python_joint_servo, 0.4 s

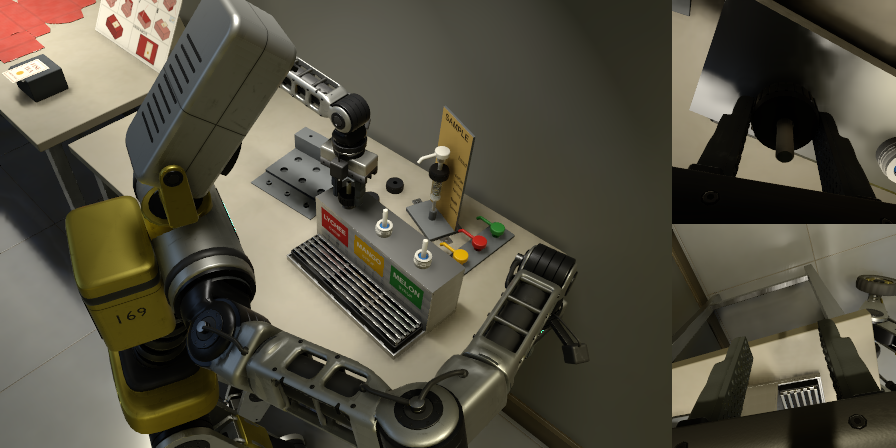R joints 124 60 -121 96 -74 87 -76, 449 -341 244, 0 0 -100, -96 -29 0, 50. L joints 101 46 -102 114 96 -83 -83, 398 166 174, -1 -1 -100, 51 -86 0, 44. Torso joints 404. Base. Camera -2 -694 1062, 28 64 -72, 92 -40 0
right.servo_j([2.161, 1.044, -2.116, 1.669, -1.292, 1.526, -1.331])
right.gripper.move(0.050)
left.servo_j([1.764, 0.802, -1.784, 1.982, 1.673, -1.446, -1.450])
left.gripper.move(0.044)
torso.move(0.404)
base.move(0.000, 0.000, 0.000)

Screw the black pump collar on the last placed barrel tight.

right.servo_j([2.159, 1.042, -2.117, 1.667, -1.292, 1.525, -1.331])
left.servo_j([1.731, 0.811, -1.747, 1.978, 1.649, -1.470, -2.357])
left.gripper.move(0.038)
